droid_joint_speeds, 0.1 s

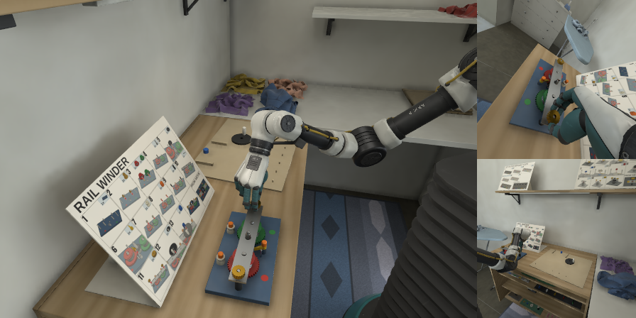R joints 33 23 86 48 -90 -41, 559 -308 82, 0 0 -100, 71 71 0, 21, tips 14 30 123, 24 66 125, 6 64 125, -10 40 60, -21 40 54. Torso joints 345. Base. Camera 828 284 642, -29 -79 -54, -94 34 0

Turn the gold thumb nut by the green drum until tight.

[-0.32, -0.46, 0.47, -1.59, 0.25, 1.84, 0.94, 0.001, -0.029, 0.020, 0.006, 0.010, 0.001, 0.000, 0.000, 0.000, 0.001, 0.009, -0.015, -0.005, 0.011, -0.012, 0.000, 0.000, 0.000, 0.00]
